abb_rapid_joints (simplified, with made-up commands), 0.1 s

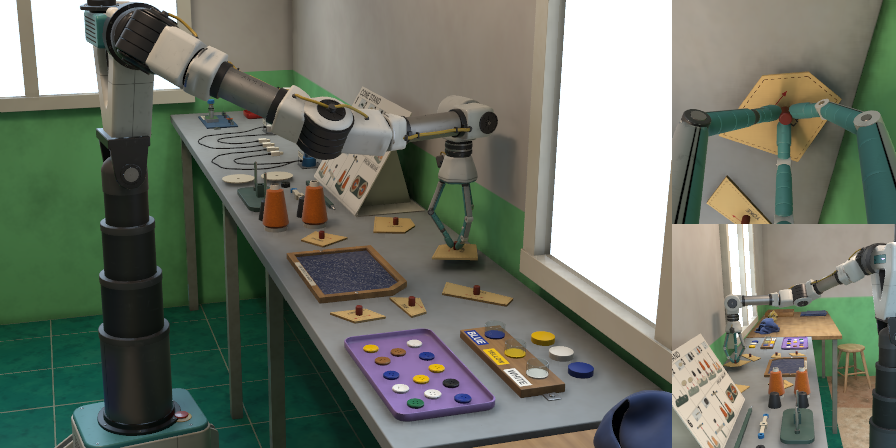R joints 58 36 -46 52 -125 90 -143, 663 -338 45, 0 0 -100, 85 -52 0, 8, tips 0 -9 198, 10 7 199, -9 5 199. Torso joints 423. Base. Camera -458 -2201 758, 39 87 -30, 91 -41 0
MoveAbsJ [57.7,36.0,-46.3,52.4,-124.6,90.1,-142.6], v10, fine, tool0;
g_MoveTo 8.1;
Set_thumb [0.0,-9.3,198.4];
Set_index [10.2,6.5,199.0];
Set_middle [-8.7,5.0,199.1];
Set_torso [423.3];
Set_base [0.0,0.0,0.0];

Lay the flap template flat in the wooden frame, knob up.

MoveAbsJ [54.3,40.7,-43.9,62.0,-123.5,93.5,-120.6], v400, fine, tool0;
g_MoveTo 7.8;
Set_thumb [0.0,5.5,192.8];
Set_index [-10.8,-6.5,189.0];
Set_middle [11.4,-7.0,189.1];
Set_base [0.1,0.0,0.0];
